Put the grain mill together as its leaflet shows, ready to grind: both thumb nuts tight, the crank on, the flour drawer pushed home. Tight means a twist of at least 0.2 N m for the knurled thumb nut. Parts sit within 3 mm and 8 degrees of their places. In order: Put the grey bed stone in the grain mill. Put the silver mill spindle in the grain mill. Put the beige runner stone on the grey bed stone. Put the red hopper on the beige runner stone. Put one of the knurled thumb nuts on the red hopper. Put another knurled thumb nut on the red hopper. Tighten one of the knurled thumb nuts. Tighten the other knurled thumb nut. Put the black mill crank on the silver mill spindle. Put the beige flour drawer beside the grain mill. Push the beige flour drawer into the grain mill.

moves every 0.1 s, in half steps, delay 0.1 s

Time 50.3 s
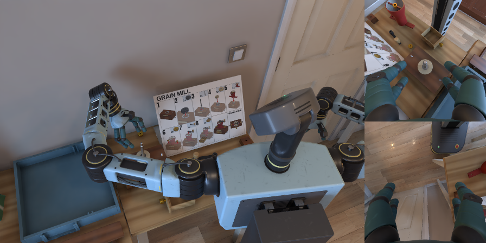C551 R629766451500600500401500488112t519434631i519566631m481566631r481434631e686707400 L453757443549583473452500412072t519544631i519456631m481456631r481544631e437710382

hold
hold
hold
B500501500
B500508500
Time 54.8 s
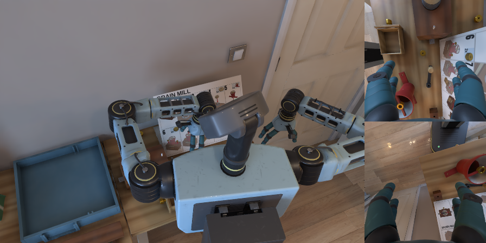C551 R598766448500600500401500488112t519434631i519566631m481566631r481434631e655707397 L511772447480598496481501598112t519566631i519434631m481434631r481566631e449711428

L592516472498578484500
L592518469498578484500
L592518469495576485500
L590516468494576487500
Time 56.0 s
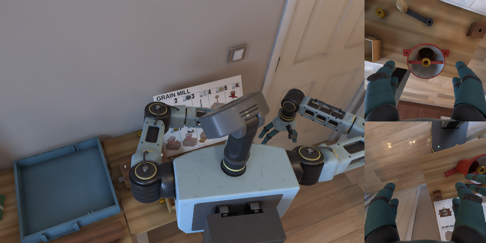C551 R598766448500600500401500488112t519434631i519566631m481566631r481434631e655707398 L553780434499600500584501555112t519566631i519434631m481434631r481566631e477716431

hold
hold
hold
L496500499
L494500498
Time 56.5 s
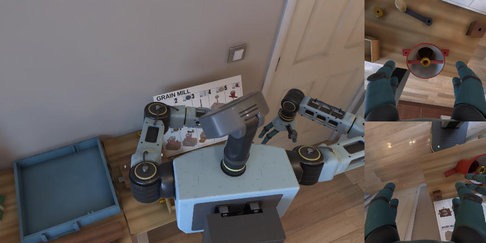C551 R598766448500600500401500488112t519434631i519566631m481566631r481434631e655707398 L553780434500600500584500555112t519566631i519434631m481434631r481566631e476717431

hold
hold
L499498497
L499498497
hold
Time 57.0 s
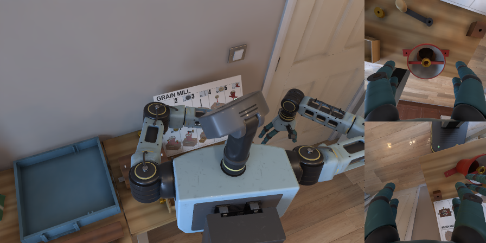C551 R598766448500600500401500488112t519434631i519566631m481566631r481434631e655707398 L552780434500600500584500555112t519566631i519434631m481434631r481566631e476717431

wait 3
L497512501
L498526503t500495500i500505500m500505500r500495500
L498544503t500491503i500514504m500514504r500487504
L498552503t500496500i500504500m500504500r500496500
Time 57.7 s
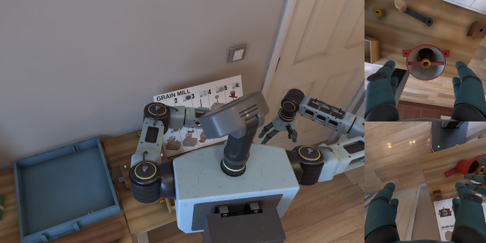C551 R598766448500600500401500488112t519434631i519566631m481566631r481434631e655707398 L552782435500600500584500555112t519565631i519435631m481435631r481565631e476717431

L497550501t500489502i500517503m500517503r500483503
L497542498t500502498i500497498m500497498r500502498
L497524498t500493502i500512502m500512502r500488502
Lt500505499i500492498m500492498r500508498
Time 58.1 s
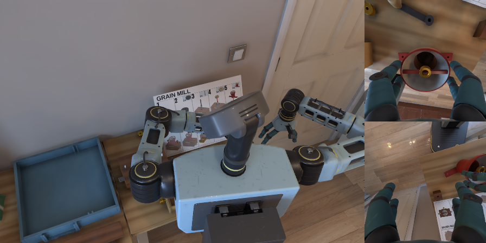C551 R598766448500600500401500488112t519434631i519566631m481566631r481434631e655707398 L552791435500600500584500555093t519556633i519446633m481446633r481554633e477721430

L498502499t500504499r500507498
Lt500499498i500493498m500493498r500506498
Lt500493500i500505501m500506501r500494501
Lt500481503i500531502m500531502r500469503
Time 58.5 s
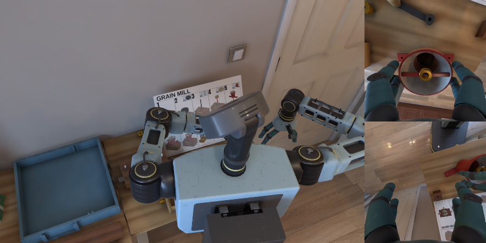C551 R598766448500600500401500488112t519434631i519566631m481566631r481434631e655707398 L552792435500600500584500555102t519559632i519440632m481440632r481560632e477722430

Lt500496499i500508499m500508499r500491499
Lt500493500i500508501m500509501r500492501
Lt500478500i500530500m500530500r500469500
Lt500464497i500551493m500552493r500448493
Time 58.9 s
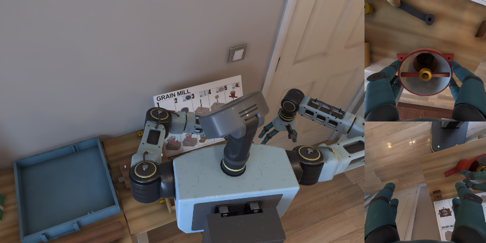C551 R598766448500600500401500488112t519434631i519566631m481566631r481434631e655707398 L552793435500600500584500555089t519553631i519447632m481447632r481553632e477722430

Lt500464497i500553492m500554492r500448492
Lm500553491
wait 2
L497482498
L495466497
L481444497502502501500
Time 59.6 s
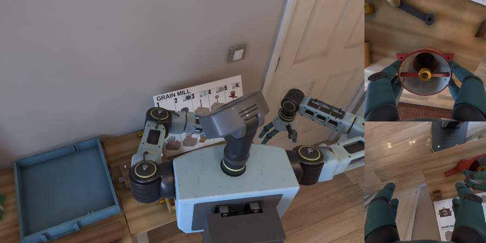C551 R598766448500600500401500488112t519434631i519566631m481566631r481434631e655707398 L552792435500600500584500555086t519550632i519448633m481448633r481551633e477722430

L463430498
L442414498500504500500
L425406498500506500500
L410402499500508500500
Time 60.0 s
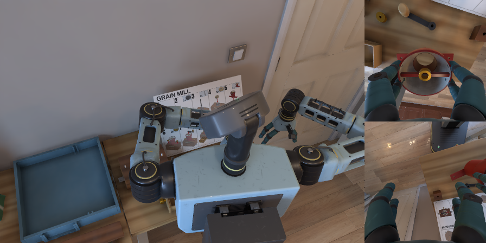C551 R598766448500600500401500488112t519434631i519566631m481566631r481434631e655707398 L547781435500600501584500554086t519550632i519448633m481448633r481551633e471716431

L400402499499508502500
L394404498499508502500
L391406498499508502500
L388410499499508502500
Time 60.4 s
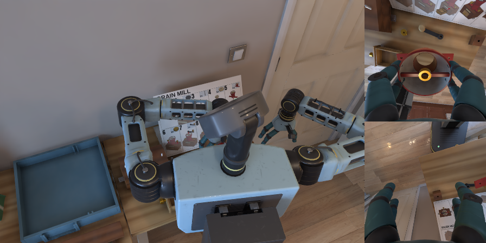C551 R598766448500600500401500488112t519434631i519566631m481566631r481434631e655707397 L530763436501600501587499550086t519550632i519448633m481448633r481551633e453708429

L384414498499508502500
L381420499499508502500
L377424498499508502500
L375430497499508502500
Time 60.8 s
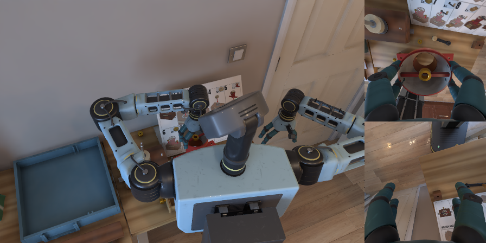C551 R598766448500600500401500488112t519434631i519566631m481566631r481434631e655707397 L510748436501600501589499545086t519550632i519448633m481448633r481551633e435701421

L372434498498508503500
L371438500498508503500
L370444498499508502500e433490409
L367456499499508502500e441496407
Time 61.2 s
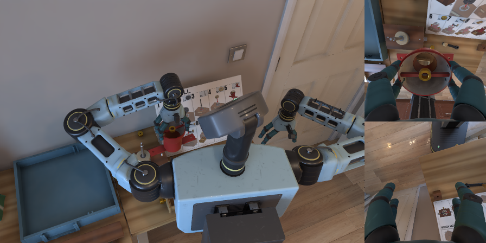C551 R598766448500600500401500488112t519434631i519566631m481566631r481434631e655707397 L487736437500600501591499541086t519550632i519448633m481448633r481551633e419699406

L370470498499508502500e449502407
L390504497
L420538495499504502500
L457568493
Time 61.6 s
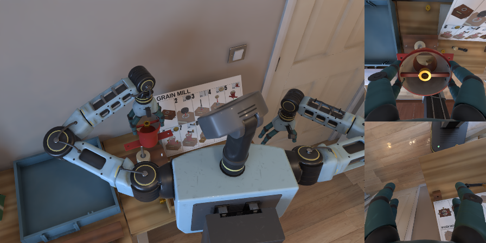C551 R598766448500600500401500488112t519434631i519566631m481566631r481434631e655707397 L465731437501600501593499536086t519550632i519448633m481448633r481551633e409699390

L483580494
L498586492
L503584492
L503572492
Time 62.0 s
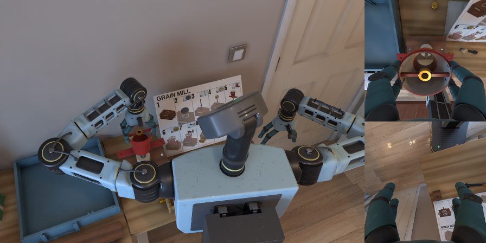C551 R598766448500600500401500488112t519434631i519566631m481566631r481434631e655707397 L459745437500600500593500536086t519550632i519448633m481448633r481551633e407704383

L500554493
L500532493
hold
hold
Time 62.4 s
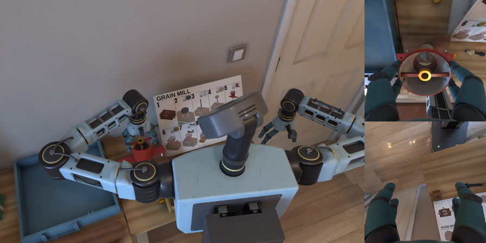C551 R598766448500600500401500488112t519434631i519566631m481566631r481434631e655707397 L459756436500600500593500536086t519550632i519448633m481448633r481551633e406707381

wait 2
Li501553492m501553491r501449492
L501496498
Li501553491m501553491r501449491
L504496498i501553491m501553491r501449491
Li501553492m501553491r501449492
Li501553492m501553491r501449492
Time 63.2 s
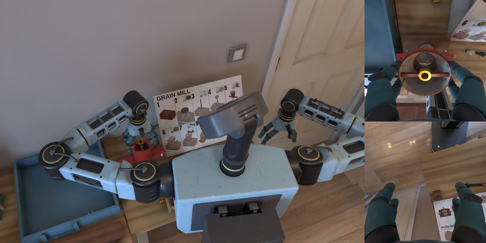C551 R598766448500600500401500488112t519434631i519566631m481566631r481434631e655707397 L460756436500600500593500536086t519550632i519448633m481448633r481551633e406707381

L499498497i501553492m501553491r501449492
Li501553491m501553491r501449491
Li501553491m501553491r501449491
Li501553492m501553491r501449492
Li501553492m501553491r501449492
Li501553492m501553491r501449492
Li501553491m501553491r501449491
Li502553491m501553491r502450491
Li502553492m502553491r502450492
Li502553492m502553491r502450492
L501500503i502553492m502553491r502450492
L500506512i502553492m502553491r502450492
L500514519i502553492m502553491r502450492
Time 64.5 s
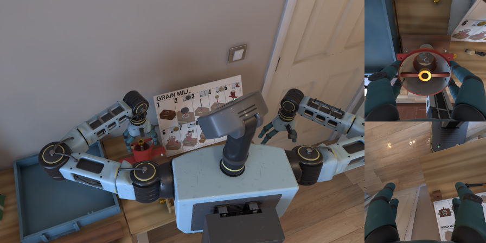C551 R598766448500600500401500488112t519434631i519566631m481566631r481434631e655707397 L460757436500600500593500536086t519550632i519448633m481449633r481551633e406707382

L498522518i502553492m502553491r502450492
L500528512i502553492m502553491r502450492
L499532504i502553492m502553491r502450492
L500530500i502553492m502553491r502450492
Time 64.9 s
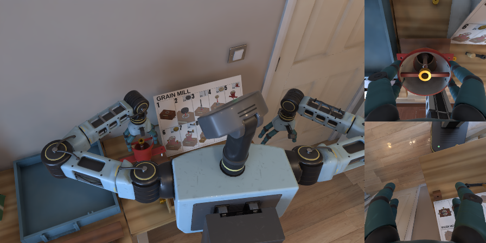C551 R598766448500600500401500488112t519434631i519566631m481566631r481434631e655707398 L460761440500600500593500536086t519550632i519448633m481449633r481551633e407708384

L499526497t499465497i502553492m502553491r502450492
L501524496i502553492m502553491r502450492
L499522497i502553492m502553491r502450492
L501516498i502553492m502553491r502450492
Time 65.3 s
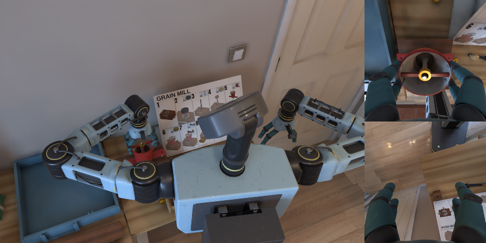C551 R598766448500600500401500488112t519434631i519566631m481566631r481434631e655707397 L460766440500600500593500535086t519550632i519448633m481449633r481551633e407710384

L501508498i502553492m502553491r502450492
Li502553492m502553491r502450492
Li502553492m502553491r502450492
Li502553492m502553491r502450492
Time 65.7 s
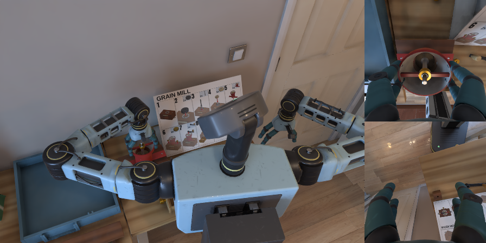C551 R598766448500600500401500488112t519434631i519566631m481566631r481434631e655707397 L460769440500600500593500536086t519550632i519448633m481448633r481551633e407710384

Li502553492m502553491r502450492
L499500497i502553492m502553491r502450492
L499506497i502553492m502553491r502450492
L501510498i502553492m502553491r502450492
L501512498i502553492m502553491r502450492
L501510498i502553492m502553491r502450492
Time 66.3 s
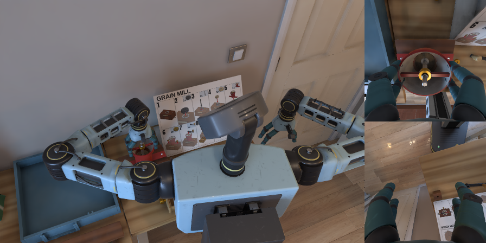C551 R598766448500600500401500488112t519434631i519566631m481566631r481434631e655707397 L460770440500600500593500536086t519550632i519448633m481449633r481551633e407711384

Li502553492m502553491r502450492
Li502553492m502553491r502450492
Li502553492m502553491r502450492
L499500497i502553492m502553491r502450492
Li502553492m502553491r502450492
L499502497t499482500i501528500m501528500r501474500
Lt500499500i500499500m500499500r500499500
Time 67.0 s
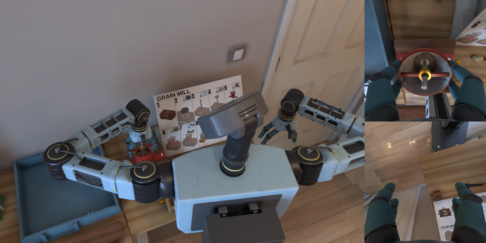C551 R598766448500600500401500488112t519434631i519566631m481566631r481434631e655707398 L460771440500600500593500536086t519550632i519448633m481448633r481551633e407711384

Lt500502500i500498500m500498500r500502500
Lt500504500i500496500m500496500r500504500
Lt500509500i500494500m500494500r500507500
Lt500509500i500492500m500492500r500509500
Lt500505500i500495499m500496499r500504499
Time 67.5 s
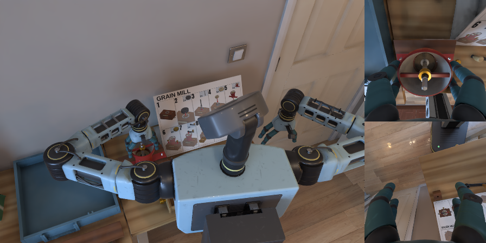C551 R598766448500600500401500488112t519434631i519566631m481566631r481434631e655707398 L460772440500600500593500536096t519556631i519443633m481444632r481556633e407711384

Li500499499r500502499
hold
hold
Li500500499
Lm500499500
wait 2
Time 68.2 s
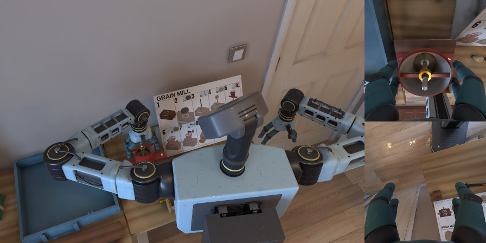C551 R598766448500600500401500488112t519434631i519566631m481566631r481434631e655707398 L460772440500600500593500536105t519561631i519440631m481439631r481561632e407711384

L501482498t500502500i500497500m500498500r500502500
L501460498
L501434498
L497420498500498500500t500494500i500507500m500506500r500495500e499474502
L480428501498482499500t500488500i500512500m500511500r500489500
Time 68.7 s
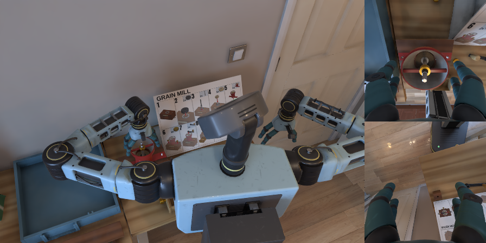C551 R598766448500600500401500488112t519434631i519566631m481566631r481434631e655707398 L460766440500600500593500536110t519563631i519437631m481437631r481563632e407710384

L461448508498462499500i500512500m500511500
L440478516498442499500t500489499i500511499m500510499r500490499
L426502518498428499500t500489500i500512500m500510500r500490500
L420520524498420499500t500489500i500512500m500511500r500490500
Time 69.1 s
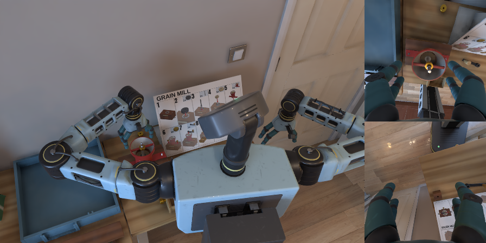C551 R598766448500600500401500488112t519434631i519566631m481566631r481434631e655707398 L454756441501600500585499553085t519550631i519449631m481449631r481552632e406706381

L422530528500418500500t500488500i500513500m500512500r500489500
L429536532500418500500t500488500i500512500m500511500r500489500
L435544537500418500500t500489500i500512500m500511500r500489500
L445550540500418500500t500495500i500505500m500511500r500489500
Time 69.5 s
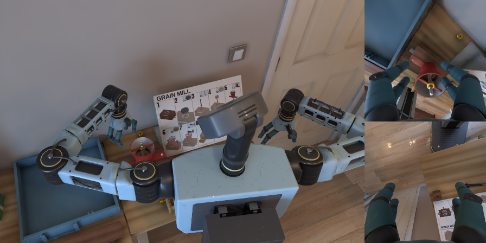C551 R598766448500600500401500488112t519434631i519566631m481566631r481434631e655707398 L440760447502600499548499588056t519536631i519463631m481461631r481540632e405707378

L454558544500418500500t500496500i500505500m500505500r500495500
L467562550502418501500i500503500m500505500r500494500
L479566551502418501500t500493498i500509498m500508498r500492498e513516542
L494568553502418501500t500499500i500501500m500502500r500498500e518516550
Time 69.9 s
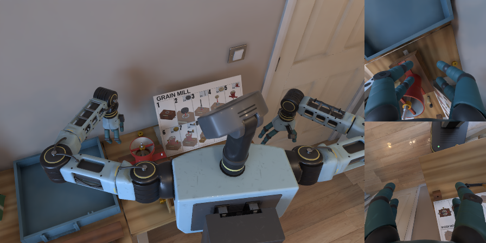C551 R598766448500600500401500488112t519434631i519566631m481566631r481434631e655707397 L431770455503600500499501600043t519529631i519470631m481470631r481531632e407710382

L506566554502418501500i500500501r500499500
L517564554503418499500i500498501
L524564554504420501500m500499500
L534562553504420501500
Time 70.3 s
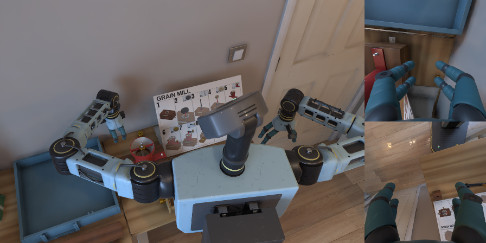C551 R598766448500600500401500488112t519434631i519566631m481566631r481434631e655707397 L431782465503600501450501586039t519528631i519472631m481472631r481528631e410714391

L542558553504418501500
L550554552503418499500
L555550551503418499500
L560546551504418501500
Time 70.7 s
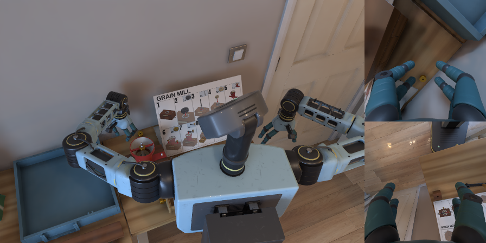C551 R598766448500600500401500488112t519434631i519566631m481566631r481434631e655707397 L437793475502600503414500551039t519528631i519472631m481472631r481528631e417719401

L561542549504420501500
L555534541504432501500
L544526531503446499500
L528514519502468501500
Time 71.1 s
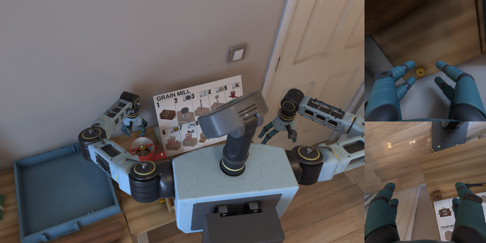C551 R598766448500600500401500488112t519434631i519566631m481566631r481434631e655707397 L447801484500600505400500504039t519528631i519472631m481472631r481528631e426724410

L514506507
L506502499502496501500
hold
hold
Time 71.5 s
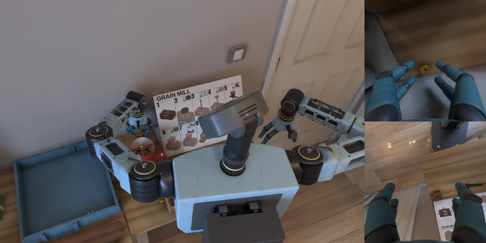C551 R598766448500600500401500488112t519434631i519566631m481566631r481434631e655707397 L451803486499600505401500489039t519528631i519472631m481472631r481528631e430726413

hold
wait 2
L497510498
L496524495498500499500t500499500i500502500m500501500r500498500
L496540495i500501500r500499500
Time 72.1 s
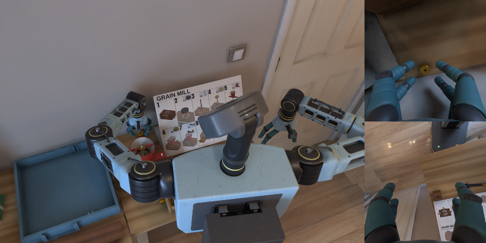C551 R598766448500600500401500488112t519434631i519566631m481566631r481434631e655707397 L451804486499600506401500489039t519528631i519472631m481472631r481528631e430726413

L498546496
L498546496m500501500
L499538497
L499522497
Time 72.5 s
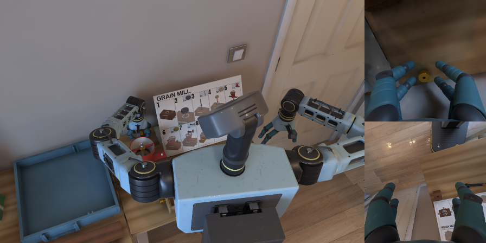C551 R598766448500600500401500488112t519434631i519566631m481566631r481434631e655707397 L451812486500600504401500489038t519527631i519473631m481473631r481527631e432730414

hold
L499502497
Lt500495500i500505500m500505500r500494500
hold
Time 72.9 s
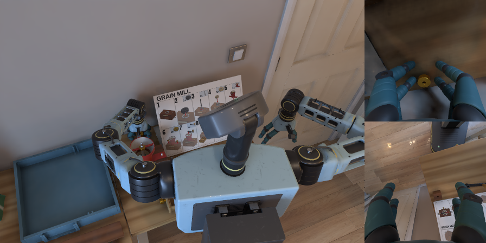C551 R598766448500600500401500488112t519434631i519566631m481566631r481434631e655707397 L451815486500600505401500489038t519527631i519473631m481473631r481527631e434731414

Lt500495500m500505500r500494500
Lt500495500i500506500m500505500r500494500
Lt500495500i500506500m500505500
hold
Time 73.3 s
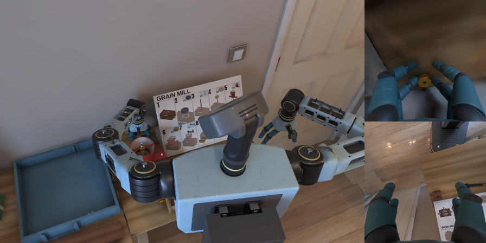C551 R598766448500600500401500488112t519434631i519566631m481566631r481434631e655707397 L451814486500600505401500489027t519521631i519477631m481479631r481519631e434731414

Lt500495498i500509497m500508497r500491497
Lt500485494i500524490m500524490r500475489
Lt500480490i500531484m500533483r500467482
Lt500488494i500519490m500527487r500473486
